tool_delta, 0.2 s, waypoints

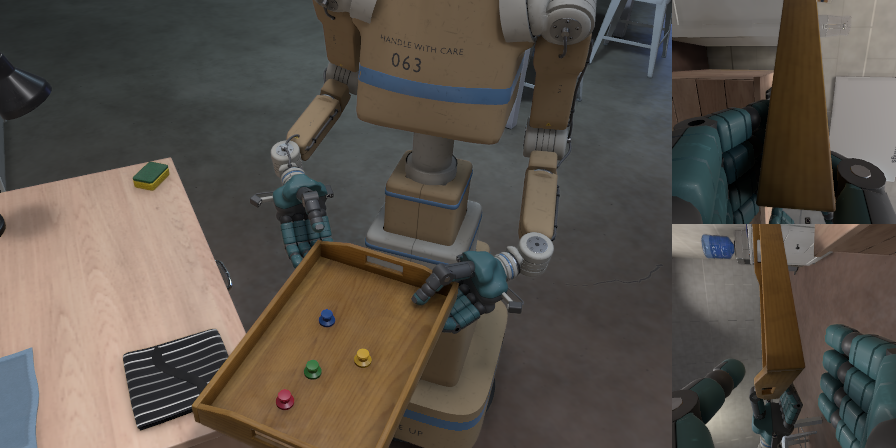R -48 896 1119, 28 19 -94, -6 98 18, 84, tips 0 -57 180, 43 53 184, 14 53 184, -14 53 184, -43 53 184. L 173 922 951, -90 12 -41, -10 -99 -6, 5, tips 0 14 178, 43 -17 184, 14 -17 184, -14 -16 184, -43 -16 184. Camera 1035, 0 61 80, 100 0 0

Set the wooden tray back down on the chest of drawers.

R501497532500500500491t500505500i500496500m500496500r500496500l500496500 L498504500493499501495t500493497i500515493m500516493r500516493l500516493
